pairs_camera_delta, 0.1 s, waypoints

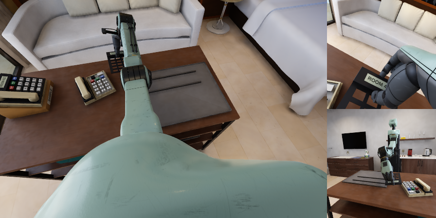R -299 -362 889, -27 62 74, -33 -78 53, 23, tips 19 26 148, 20 83 150, 8 54 76, -13 52 67. Base. Head -20 60. Camera 1527, 0 -49 -87

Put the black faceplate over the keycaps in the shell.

position x=-56 y=+24 z=-14 rotation rx=+0.0 ry=-2.7 rz=-4.8 grip=-15 thumb thumb_x=+2 thumb_y=+19 thumb_z=-4 index index_x=+2 index_y=-16 index_z=-4 middle middle_x=+0 middle_y=+0 middle_z=+0 ring ring_x=+0 ring_y=-1 ring_z=+0 | base forward=+0 left=+0 turn_left=+0.0 | head pan=+0.3 tilt=+0.0
